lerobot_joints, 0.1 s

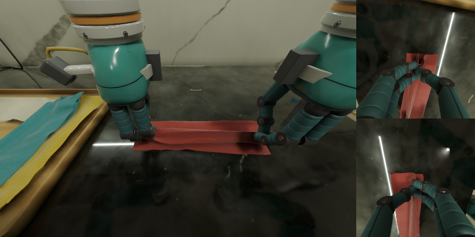R joints 86 62 -88 132 76 -74 -91, 329 -156 894, 9 0 -100, -100 -3 -9, 0, tips 0 -6 144, 12 2 145, -12 1 146. L joints 105 42 -105 121 -96 60 103, 344 62 889, 8 0 -100, 99 7 8, 0, tips 0 7 145, 12 -4 146, -12 4 145. Torso joints 489. Base. Head 0 42. Camera 192 0 1053, 74 0 -67, 0 -100 0
{"right_j1.pos": 85.7, "right_j2.pos": 61.8, "right_j3.pos": -88.1, "right_j4.pos": 132.1, "right_j5.pos": 75.9, "right_j6.pos": -74.1, "right_j7.pos": -91.1, "right_grip.pos": 0, "right_thumb_x.pos": 0.0, "right_thumb_y.pos": -6.4, "right_thumb_z.pos": 144.0, "right_index_x.pos": 11.5, "right_index_y.pos": 2.0, "right_index_z.pos": 145.2, "right_middle_x.pos": -11.5, "right_middle_y.pos": 1.4, "right_middle_z.pos": 145.8, "left_j1.pos": 105.3, "left_j2.pos": 42.3, "left_j3.pos": -105.0, "left_j4.pos": 120.7, "left_j5.pos": -95.7, "left_j6.pos": 59.8, "left_j7.pos": 103.4, "left_grip.pos": 0, "left_thumb_x.pos": 0.0, "left_thumb_y.pos": 7.3, "left_thumb_z.pos": 144.9, "left_index_x.pos": 11.5, "left_index_y.pos": -3.9, "left_index_z.pos": 146.2, "left_middle_x.pos": -11.5, "left_middle_y.pos": 3.8, "left_middle_z.pos": 144.7, "t1.pos": 488.6, "forward.pos": 0.0, "left.pos": 0.0, "turn_left.pos": 0.0, "pan.pos": 0.0, "tilt.pos": 42.1}

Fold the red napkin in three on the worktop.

{"right_j1.pos": 84.2, "right_j2.pos": 61.2, "right_j3.pos": -89.1, "right_j4.pos": 133.0, "right_j5.pos": 73.0, "right_j6.pos": -73.7, "right_j7.pos": -89.4, "right_grip.pos": 0, "right_thumb_x.pos": 0.0, "right_thumb_y.pos": 11.9, "right_thumb_z.pos": 133.7, "right_index_x.pos": 11.5, "right_index_y.pos": -11.6, "right_index_z.pos": 137.6, "right_middle_x.pos": -11.5, "right_middle_y.pos": -13.4, "right_middle_z.pos": 137.7, "left_j1.pos": 104.3, "left_j2.pos": 41.5, "left_j3.pos": -105.7, "left_j4.pos": 121.6, "left_j5.pos": -98.0, "left_j6.pos": 59.4, "left_j7.pos": 105.6, "left_grip.pos": 0, "left_thumb_x.pos": 0.0, "left_thumb_y.pos": -6.1, "left_thumb_z.pos": 138.0, "left_index_x.pos": 11.5, "left_index_y.pos": 8.0, "left_index_z.pos": 141.1, "left_middle_x.pos": -11.5, "left_middle_y.pos": 11.3, "left_middle_z.pos": 140.3, "t1.pos": 488.6, "forward.pos": 0.0, "left.pos": 0.2, "turn_left.pos": 0.0, "pan.pos": 0.0, "tilt.pos": 42.0}
